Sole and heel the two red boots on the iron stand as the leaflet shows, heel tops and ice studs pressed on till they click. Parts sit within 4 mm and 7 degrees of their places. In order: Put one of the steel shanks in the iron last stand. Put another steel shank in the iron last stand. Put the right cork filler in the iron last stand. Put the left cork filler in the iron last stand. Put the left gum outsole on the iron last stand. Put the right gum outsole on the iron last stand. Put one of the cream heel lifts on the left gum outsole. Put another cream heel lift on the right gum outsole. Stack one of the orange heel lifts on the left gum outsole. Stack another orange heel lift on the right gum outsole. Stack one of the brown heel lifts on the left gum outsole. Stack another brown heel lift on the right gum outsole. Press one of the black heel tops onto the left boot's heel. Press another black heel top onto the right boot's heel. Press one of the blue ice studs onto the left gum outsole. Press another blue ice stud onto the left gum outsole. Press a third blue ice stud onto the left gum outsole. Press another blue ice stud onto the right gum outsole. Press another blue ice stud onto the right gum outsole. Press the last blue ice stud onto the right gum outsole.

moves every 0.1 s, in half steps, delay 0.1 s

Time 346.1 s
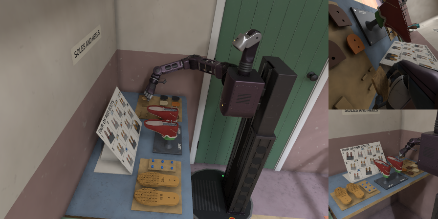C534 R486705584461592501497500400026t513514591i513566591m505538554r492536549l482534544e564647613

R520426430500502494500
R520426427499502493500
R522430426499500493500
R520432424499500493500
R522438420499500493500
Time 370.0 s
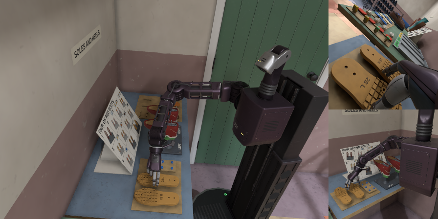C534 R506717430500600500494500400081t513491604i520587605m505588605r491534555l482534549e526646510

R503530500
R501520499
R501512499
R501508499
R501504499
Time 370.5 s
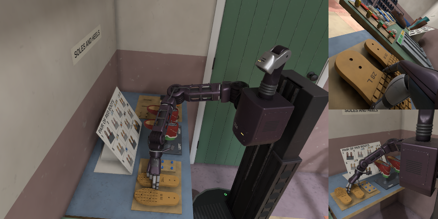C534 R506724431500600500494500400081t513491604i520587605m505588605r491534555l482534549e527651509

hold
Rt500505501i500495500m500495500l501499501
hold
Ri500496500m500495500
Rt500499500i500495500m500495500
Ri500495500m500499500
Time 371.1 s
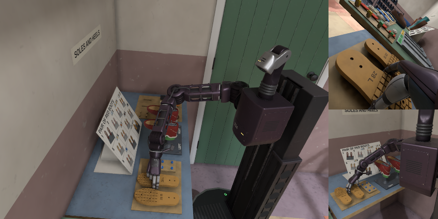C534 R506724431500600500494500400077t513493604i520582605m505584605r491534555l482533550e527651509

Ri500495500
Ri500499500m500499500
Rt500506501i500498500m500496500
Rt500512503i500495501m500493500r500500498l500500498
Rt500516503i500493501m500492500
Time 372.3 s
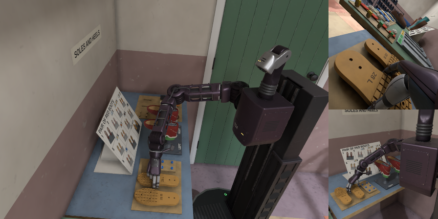C534 R506724431500600500494500400069t513496605i520576606m505579605r492533551l482533546e527651509

R501474499e497476506
R503460503e497466511
R502450511r500501498l500501499e500464524
R501440534e505458544
R502430555e513454564
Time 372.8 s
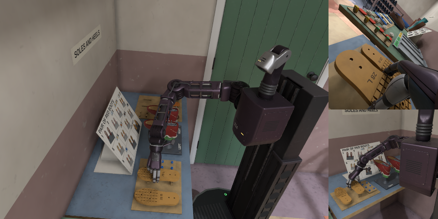C534 R506714433500600500494500400069t513496605i520576606m505579605r492534548l482534544e527645512

R503426568e520454574
R504424572
R504426572
R504426572
R503426574
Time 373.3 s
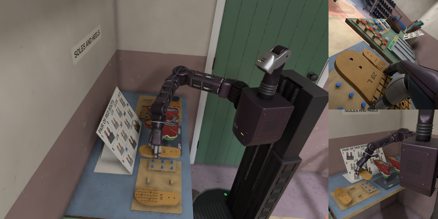C534 R506694452499600500494500400069t513496605i520576606m505579605r492534548l482534543e533634531

R502428577e543472564
R504432578e544472557
R502438579e546480553
R504456581e546494550
R502476579e543506547
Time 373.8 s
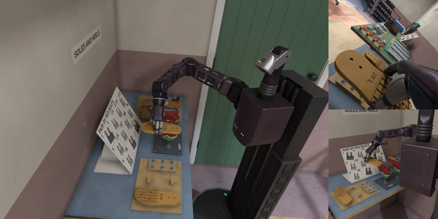C534 R506675473499600500494500400069t513496605i520576606m505579605r492534548l482534543e544628547

R502504561e533508533
R500522538
R501516516
hold
hold
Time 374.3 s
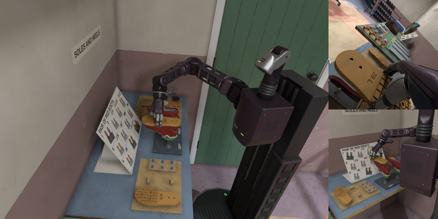C534 R506677485500600500494500400069t513496605i520576606m505579605r492534548l482534543e552630555

R502498514500500500500
R502498531
R504500543499498501500
R507504546
R504512531
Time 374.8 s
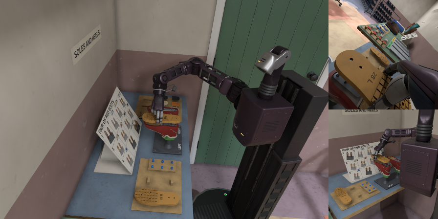C534 R507676493499600499495499400069t513496605i520576606m505579605r492534548l482534543e555631558

R501520510
R500520500
R500514497
R501510499
R503508497
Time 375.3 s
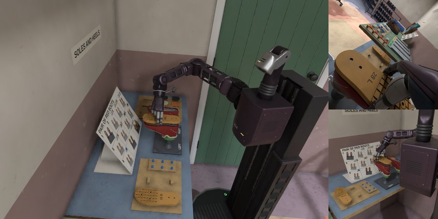C534 R507680496499600500495500400069t513496605i520576606m505579605r492534548l482534543e557633560

R503510497
R501510499
R501508499
hold
hold
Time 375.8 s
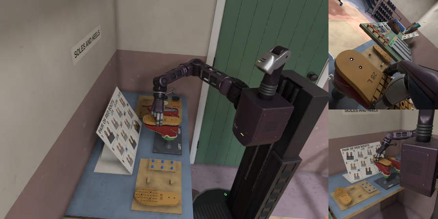C534 R507683496499600500495500400069t513496605i520576606m505579605r492534548l482534543e557633560

hold
R501506499
R501514499
R501520499
R500520497
R500516497
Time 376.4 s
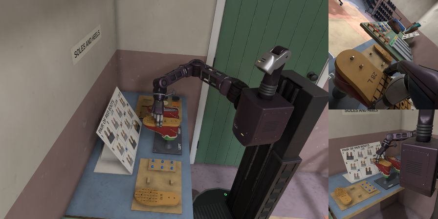C534 R507686496499600500495500400069t513496605i520576606m505579606r492534548l482534543e557634560

R501512499
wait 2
Rt500510502i500494500m500494500r500501500
Rt500503501i500498500m500498500
Rt500499500i500501500m500501500r500499500
Rt500498499i500503500m500503500r500499500
Rt500498499i500504500m500504500
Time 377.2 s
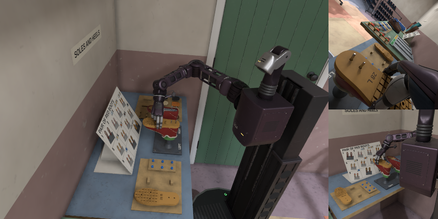C534 R507687496499600500495500400071t513495605i520577605m505580606r492535548l482534543e557635559

hold
Rt500499500
Ri500504500m500503500r500500503l500499502
Rm500503500l500499504
Ri500504500r500499503
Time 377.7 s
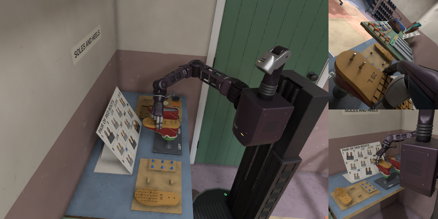C534 R507688496499600500495500400078t513492604i520582605m505585606r492534548l482534544e557635559

R501498499i500503500r500501504
R503482497r500500503l500500501
R503462494t500499500r500501503l500500501e500484500
R499448479r500500502l500500501e496474496
R499446457m500501500l500500501
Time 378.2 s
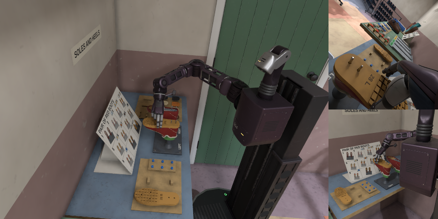C534 R507683495499600500495500400081t513492604i520586605m505587606r492534554l482533547e557634560

R499464428l501499502
R498488404
R497508394l500500501
R499520395l500500501e447490443
R499530398e448490434
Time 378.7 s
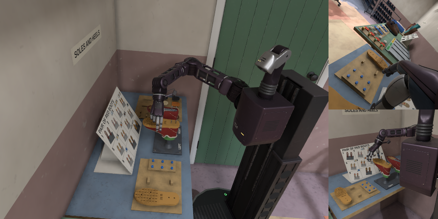C534 R506676475499600500495500400081t513491604i520586605m505588606r492534555l482532550e546629550

R498538401
R500544402
R500546405
R500550405
R498552407e465514415
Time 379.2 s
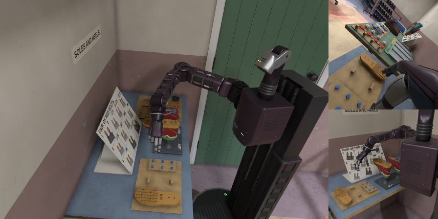C534 R505686449500600500495500400081t513491604i520586605m505588606r492534555l482532550e533630530

R498552407
R498552407
R498554407
R500554408
R499552411e497536411
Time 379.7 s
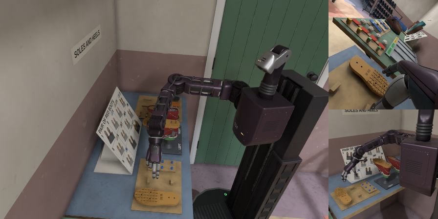C534 R505699423500600500495500400081t513491604i520586605m505588606r492534555l482532550e525637506

R498546421e502532417
R498538439500500500500e506528432
R499528457
R499516479
hold
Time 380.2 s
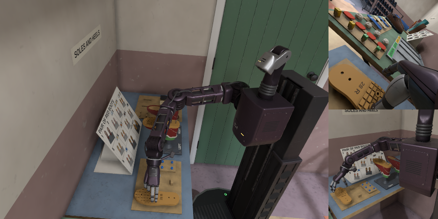C534 R504710404501600500495500400081t513491604i520586605m505588606r492534555l482532550e526645486

hold
hold
R501500499
hold
R503508503
R502522509
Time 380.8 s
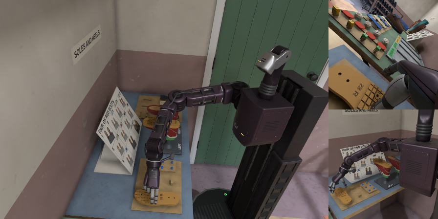C534 R504711404500600500495500400081t513491604i520586605m505588606r492534555l482532550e526646485

R502536511
R502546511
R503546506
R501536501501502501500
R501524499
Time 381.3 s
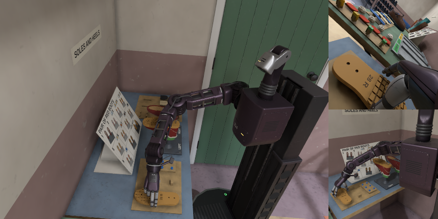C534 R504721406500600500495500400081t513491604i520586605m505588606r492534555l482532550e527652486

R501516499
R503510500
hold
hold
Rt500507501i500497500m500496500
Ri500497500
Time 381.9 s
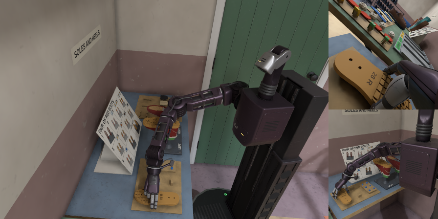C534 R504724406500600500494500400081t513491604i520586605m505588606r492534555l482532550e528654486

Ri500499500m500496500
Rt500499500i500504499m500496500
Rm500496500
Rm500496500
Ri500502499m500496500
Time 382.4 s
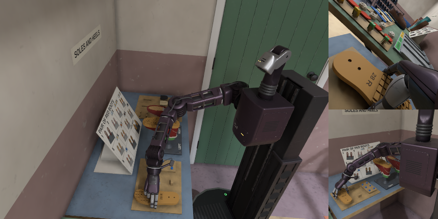C534 R504724406500600500494500400075t513495605i520585606m505581606r492534555l482532550e528654486

Rm500496500
Rt500502501m500499500
Rt500509502i500498501m500497500r500500499l500501499
Rt500515502i500496501m500494500r500500497l501500498
Rt500517502i500496501m500493500
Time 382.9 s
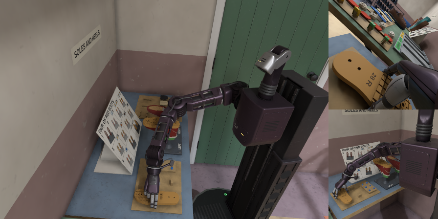C534 R504724406500600500494500400074t513495605i520583606m505579606r492534555l482533550e528654486

Rt500514501i500496501m500491499l501500498
Rt499511501m500490499r500500498l500500498
Rr500500498
Rr500500498l500500498
hold
Rm500491500r500500498l500501498
hold
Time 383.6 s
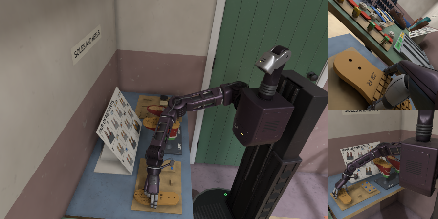C534 R504724406500600500494500400069t513499605i520582607m505579605r492534550l482533545e528654486

hold
Rr499501498l500501498
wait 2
R500488500
R501474501r500501499
R501462504e492466512
R504454513e491460522
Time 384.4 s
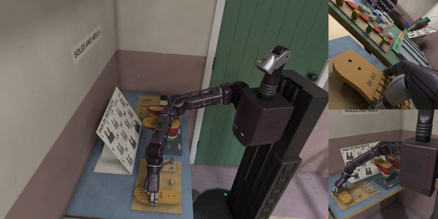C534 R504720407500600500494500400069t513499605i520582607m505579606r491535547l482535543e527652487

R503446538e490450548
R504442564e491448573
R505440579e496448585
R506442584e503454589
R504442584e512460590
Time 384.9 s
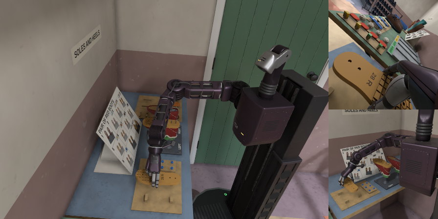C534 R505704422499600500494500400069t513499605i520582607m505579606r491535547l482535543e525640501

R505442585e518462587
R506442584e523466584
R505444585e530474586
R505442585e535476582
R505444585e539480578
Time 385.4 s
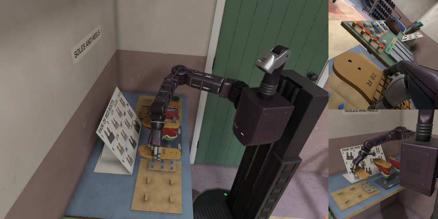C534 R506689445499600500494500400069t513499605i520582607m505579606r491535547l482535543e530631525

R505446588e544480574
R505448588e548486573
R506450589e548488564
R506454592
R505460594
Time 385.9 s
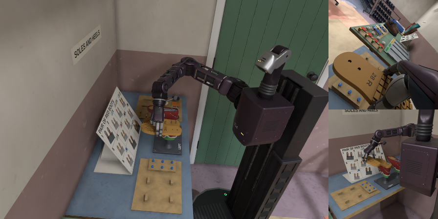C534 R507674469499600500494500400069t513499605i520582607m505579606r491535547l482535543e542626545

R504466596
R504478599
R504492602
R506508601
R506522598t501511501r500501500e551514535
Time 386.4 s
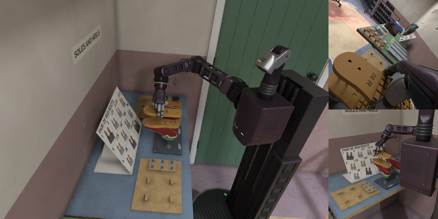C534 R508668497499600500494500400069t513499605i520582607m505579606r491535547l482535543e557629559

R503532592e544510527
R502536582
R502530561
R503520541
R502510520
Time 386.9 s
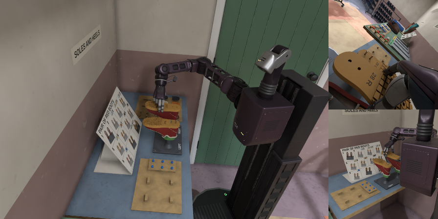C534 R508676518500600500494500400069t514498605i520582607m505579606r492536547l482535543e568633566

hold
hold
hold
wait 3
R502500496
hold
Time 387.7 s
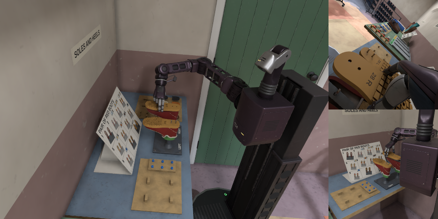C534 R508677520500600500494500400069t514498605i520582607m505579606r492536547l482535543e569633566

Rt499511501
hold
R501500501
R502498514499500499500
R502498528
R504500543497502497500
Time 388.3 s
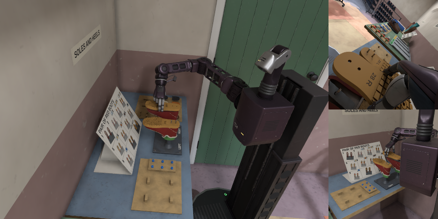C534 R508676521500600500494500400069t513498605i520581607m505579606r492536547l482535543e569634567

R505504547499502496500
R503514530
R501522510500500497500
R500518500
R500512497
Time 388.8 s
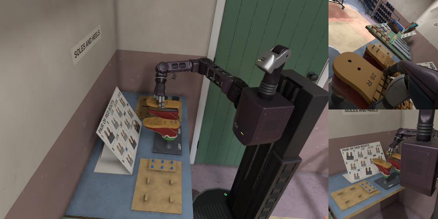C534 R509678530502600499493499400069t513498605i520581607m505579606r492536547l482535543e571635568

R500510497
R501510499
R501510499
R503510497
hold
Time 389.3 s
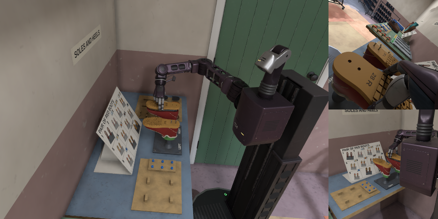C534 R509682530503600499493499400069t513498605i520581607m505579606r492536547l482535543e570635567

hold
hold
R500508497
R500516497
R501520499
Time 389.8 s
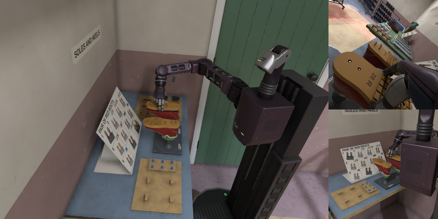C534 R509683530503600499493499400069t513498605i520581607m505579606r492536547l482535543e570635567

R501520499
R501516499
R501510499
hold
R500502497
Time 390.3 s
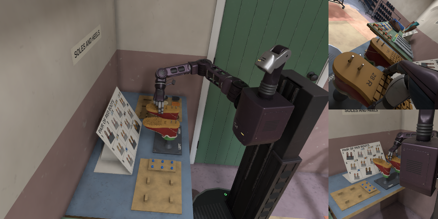C534 R509687530503600499493499400069t513498605i520581607m505579606r492536547l482535543e570636567

hold
hold
R501502499t500509501i499498500m500494500
Rt500503500i500499500m500498500
Rt500499500i500501500m500501500
Rt500497500i500502500m500504500
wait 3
Ri500498501
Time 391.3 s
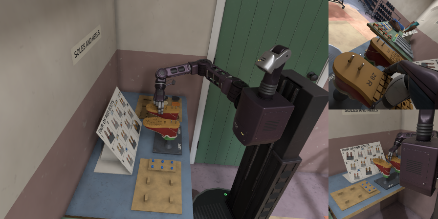C534 R509688530503600499493499400076t513494605i520583606m505583606r492536547l482535543e570636567

R500498497t500501500
R500484497
R501468499
R501450499500500503500m500501500
R501440499501500504500t500498500i500504499m500504500r500500501l501498502
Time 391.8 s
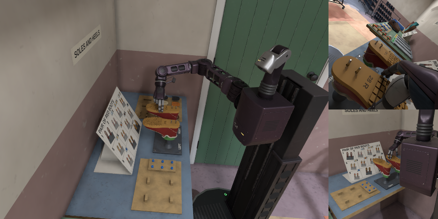C534 R509683530503600499493499400074t513495605i520580607m505583606r492536547l482535543e570636567

R503444497503500503500t500497500i500506499r500498505l500499504
R503456497503500503500i500506498r500499504
R500476497i500504499r500498506l500500502
Rt500499500l500500501
Rr500499504l500500501
